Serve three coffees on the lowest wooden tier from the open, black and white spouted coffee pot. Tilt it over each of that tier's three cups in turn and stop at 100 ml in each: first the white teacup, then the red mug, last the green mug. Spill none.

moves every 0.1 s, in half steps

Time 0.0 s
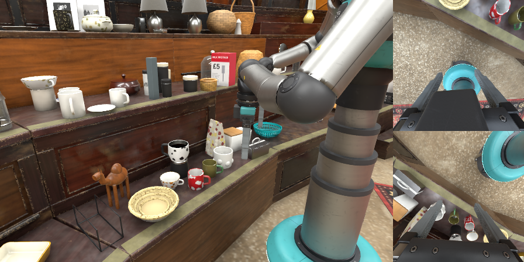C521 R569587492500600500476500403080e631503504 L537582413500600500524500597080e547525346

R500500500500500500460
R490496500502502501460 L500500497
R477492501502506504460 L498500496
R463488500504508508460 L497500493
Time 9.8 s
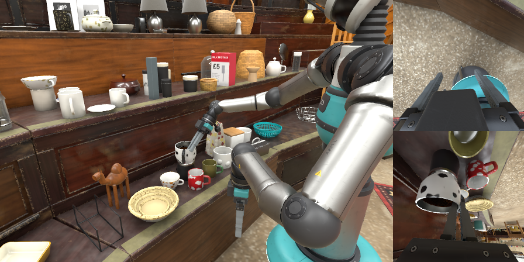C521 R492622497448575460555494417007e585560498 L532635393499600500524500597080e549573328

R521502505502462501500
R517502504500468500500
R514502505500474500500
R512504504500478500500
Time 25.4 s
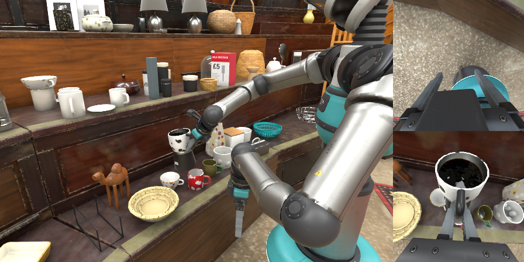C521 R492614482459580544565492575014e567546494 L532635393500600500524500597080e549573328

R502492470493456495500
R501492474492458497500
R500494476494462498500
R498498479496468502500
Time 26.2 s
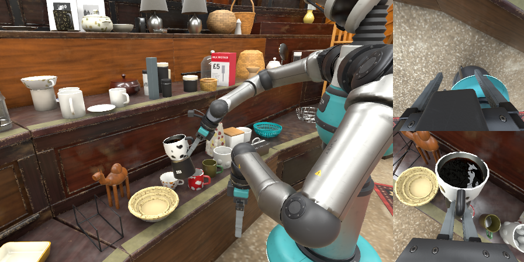C521 R492615474452586515527498596014e574541502 L532635393500600500524500597080e549573328

R500500497
R500498500499500502500
hold
hold
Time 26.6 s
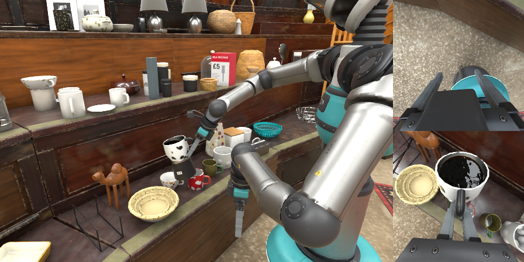C521 R492615474453587514526499597014e573541501 L532635393500600500524500597080e549573328

hold
hold
hold
R498494499
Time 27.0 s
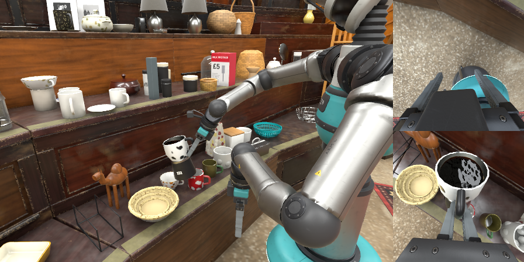C521 R492615474453587514526499597014e573541502 L532635393500600500524500597080e549573328

hold
hold
hold
hold
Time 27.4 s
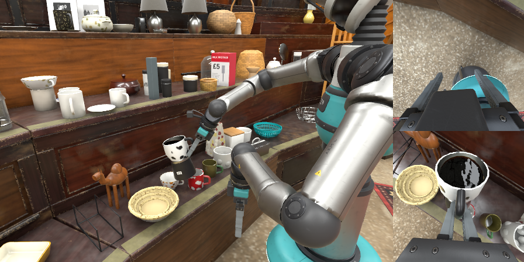C521 R492615474453587514526499597014e573541501 L532635393500600500524500597080e549573328

hold
hold
hold
hold
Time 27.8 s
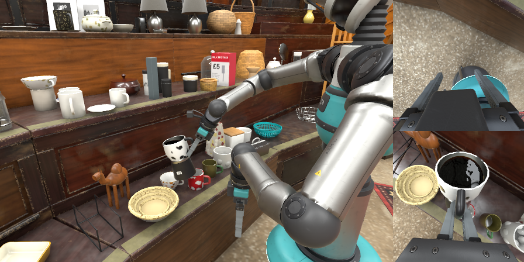C521 R492615474453587514526499597014e573541501 L532635393500600500524500597080e549573328

hold
hold
hold
R497494500499500502500
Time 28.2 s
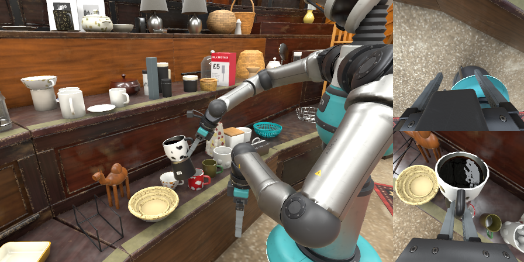C521 R492615474453587514526499597014e573541501 L532635393500600500524500597080e549573328

R494494501498500499500
R492492501500500497500
R493494500499500494500
R493494503499500494500
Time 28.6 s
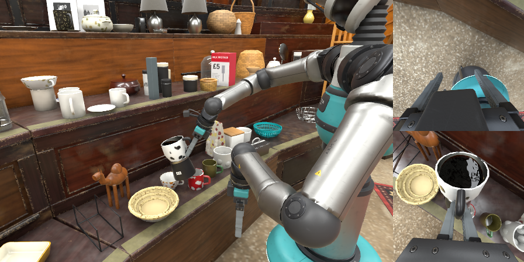C521 R490615474458590512526499597014e571540500 L532635393500600500524500597080e549573328

R492494501500500497500
R492494501500500497500
R492494501499500494500
R493494503499500494500
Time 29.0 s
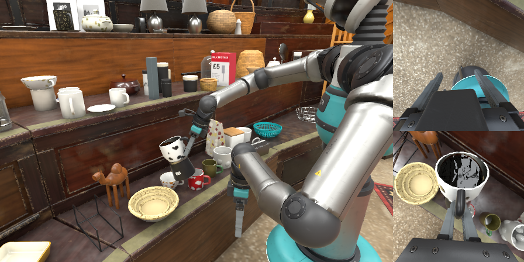C521 R489615475463592511526499597014e568540498 L532635393500600500524500597080e549573328

R492492501500500497500
R493494503500500497500
R493494503498500499500
R494494501498500499500
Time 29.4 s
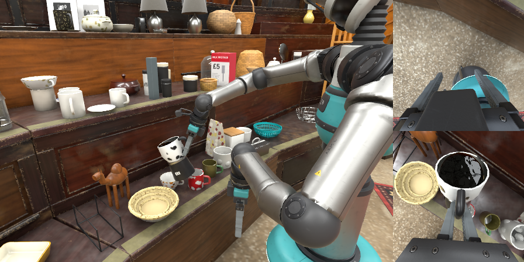C521 R487615475467594509526500597014e566539497 L532635393500600500524500597080e549573328

R494492501501500498500
R494492501501500498500
R496492502500500500500
R496492502500500500500
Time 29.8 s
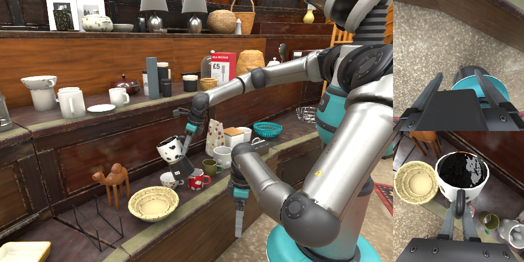C521 R487614476470595509526499597014e565539496 L532635393500600500524500597080e549573328

R496494499500500500500
R496494499500500500500
R497494500500500500500
R497494500500500500500
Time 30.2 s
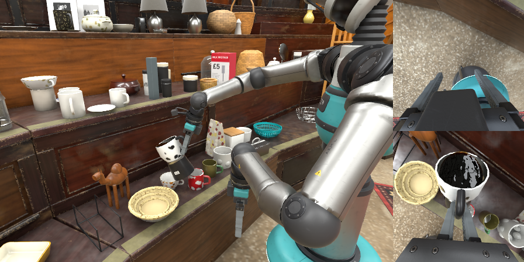C521 R486614475472596508526499597014e563538494 L532635393500600500524500597080e549573328

R497494500500500500500
R496494502500500500500
R496494502500500500500
R497494500500500500500
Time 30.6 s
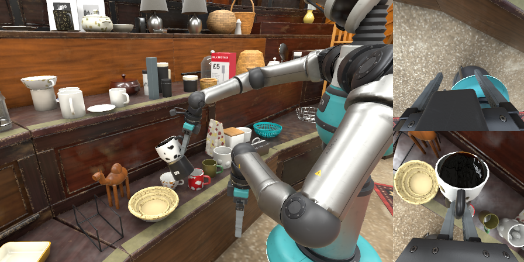C521 R485614476474596508526499597014e562538493 L532635393500600500524500597080e549573328

R497492500500500500500
R497492500500500500500
R494494501500500500500
R494494501500500500500
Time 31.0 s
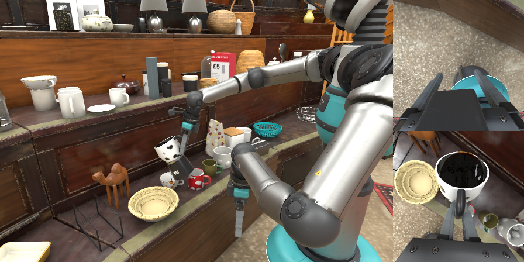C521 R484614476476597507526499597014e561538492 L532635393500600500524500597080e549573328

R497494500500500500500
R497494500
R497494500500500500500
R496494499500500500500
